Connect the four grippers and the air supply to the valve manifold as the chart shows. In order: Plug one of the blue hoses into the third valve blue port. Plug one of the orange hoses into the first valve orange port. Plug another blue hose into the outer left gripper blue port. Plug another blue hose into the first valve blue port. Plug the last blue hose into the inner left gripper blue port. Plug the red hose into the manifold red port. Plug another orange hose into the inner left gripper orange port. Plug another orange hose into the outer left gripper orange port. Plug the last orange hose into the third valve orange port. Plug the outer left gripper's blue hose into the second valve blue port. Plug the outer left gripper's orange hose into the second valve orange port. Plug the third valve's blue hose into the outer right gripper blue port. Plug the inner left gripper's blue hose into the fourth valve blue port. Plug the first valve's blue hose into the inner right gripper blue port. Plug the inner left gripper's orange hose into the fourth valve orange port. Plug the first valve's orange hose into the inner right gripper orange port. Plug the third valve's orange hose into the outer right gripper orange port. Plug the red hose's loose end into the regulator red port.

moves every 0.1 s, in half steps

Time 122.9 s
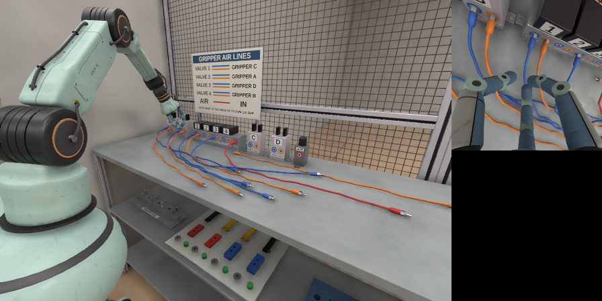C520 R440562521535590526566496425015t500474646i509505646m492505647e412468427

hold
hold
hold
hold
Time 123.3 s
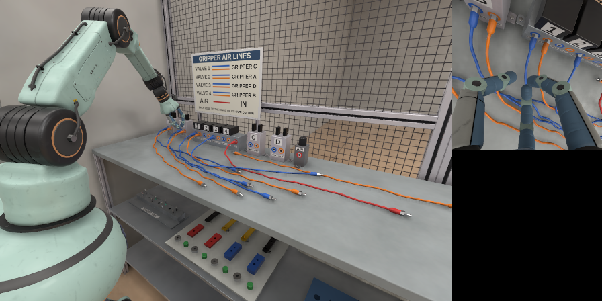C520 R439562521535590526566495425015t500474646i509505646m492505647e412468427

hold
R502500498500498500500
R519502492494490501500
R538504481488480503500
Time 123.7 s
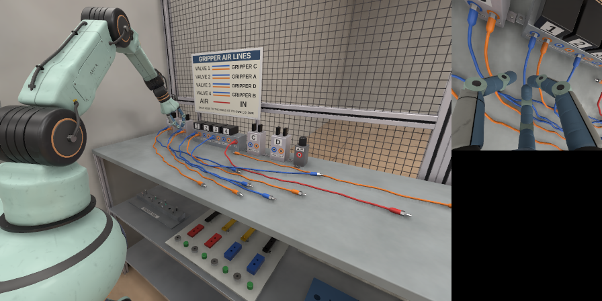C520 R439562521534590526568495427015t500474646i509505646m492505647e413467427

R557506471484468505500
R567508465481460506500
R573510462481458506500
R578510460481456506500
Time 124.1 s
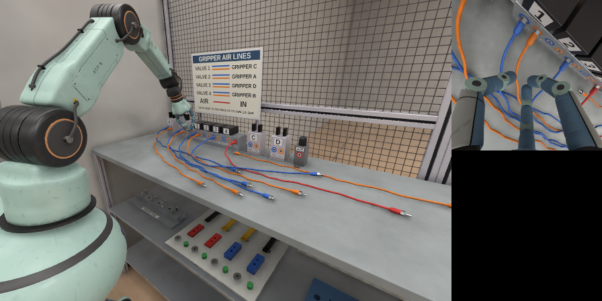C520 R452564514525594522584490447015t500474646i509505646m492505647e422466424

R578510460483454509500
R578510460487454509500
R578510460491452507500
R576510460495452508500
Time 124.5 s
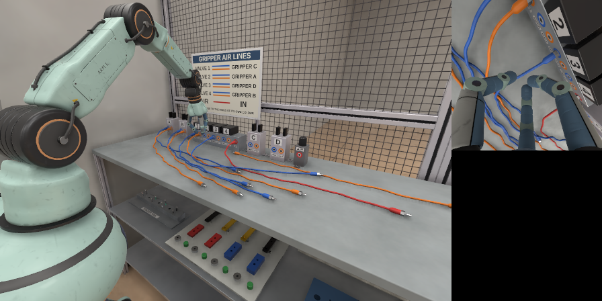C520 R471567504511598518598492484015t500474646i509505646m492505647e432467421

R578512458499452508500
R578514458503452506500
R578514460508452505500
R576512460512452503500
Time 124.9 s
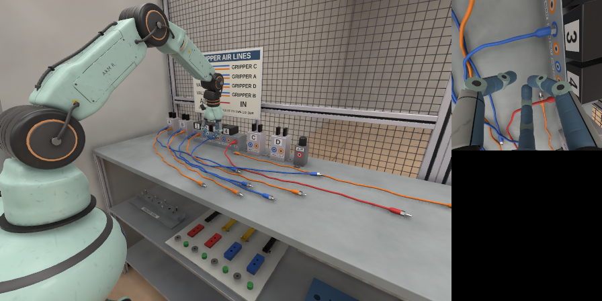C520 R485569495500598521599496516015t500474646i509505646m492505647e444470417

R574512458516454499500
R572514460518456498500
R574514460520454498500
R573516462520454498500
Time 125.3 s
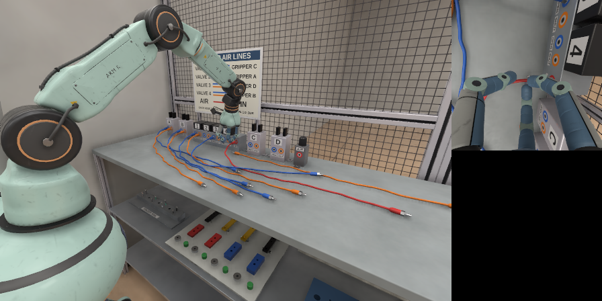C520 R503572486490594533585491552015t500474646i509505646m492505647e455473411

R571516462522456498500
R567514463522460498500
R555512470518468498500
R538508479512476497500
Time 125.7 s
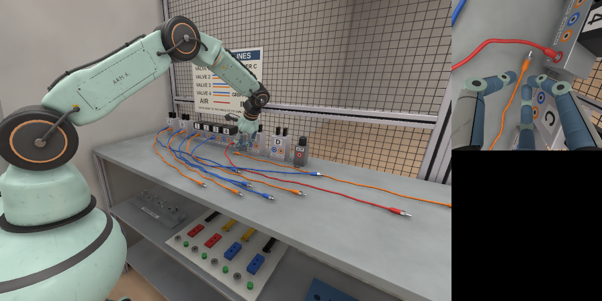C520 R517575478481588542566480572015t500474646i509505646m492505647e466481406

R519504490506488499500
hold
hold
hold
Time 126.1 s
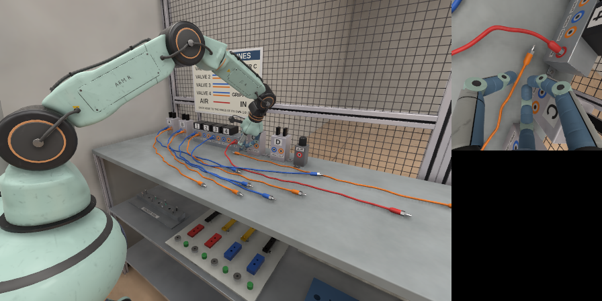C520 R520575477479587544562478575015t500474646i509505646m492505647e468483406

R497516514499500492500
R494534526497500484500
R494540528497502484500
R496538522497502488500
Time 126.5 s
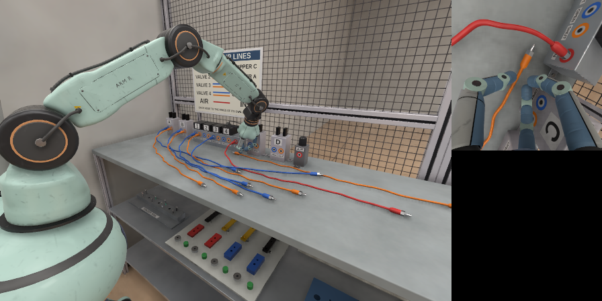C520 R519582481488590542560473575015t500474646i509505646m492505647e466484409

R499536512
R500528504
R500516500
R500510500t500497502
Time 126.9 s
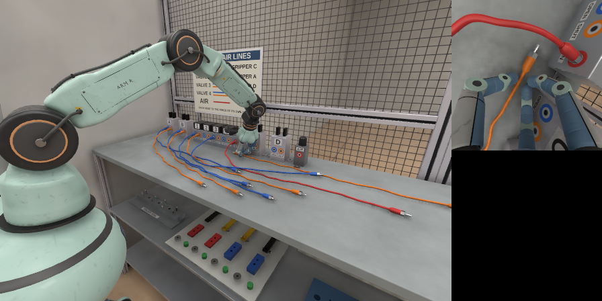C520 R519587482489590542560473575013t500477645i509505646m492505647e466486411

Rt500495503
Rt500493504
Rt500502501i496498500m505497499
Rt500503501m505497500
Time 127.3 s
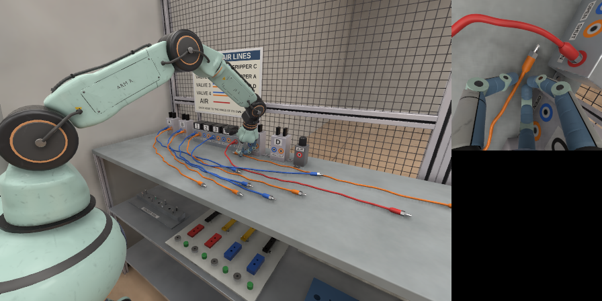C520 R519586482489590541560473575010t500478646i508504647m493504647e466486411

R502512502t500504501i496498500
Rt500503501
R500510502t500502501i494497499m506497498
R500510502t500502501i493497499
